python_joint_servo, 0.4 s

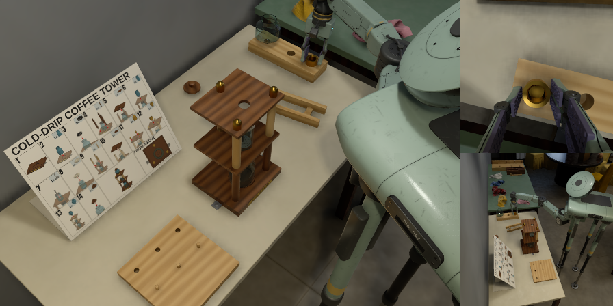R joints 48 91 -90 51 -81 97 -126, 829 -228 65, -11 14 -98, 77 64 1, 44. Torso joints 613. Base. Camera -215 581 1156, 56 -27 -78, -43 -91 0
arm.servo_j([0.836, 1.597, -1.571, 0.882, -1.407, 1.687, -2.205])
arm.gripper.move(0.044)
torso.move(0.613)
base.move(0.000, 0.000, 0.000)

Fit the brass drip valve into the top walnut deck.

arm.gripper.move(0.027)
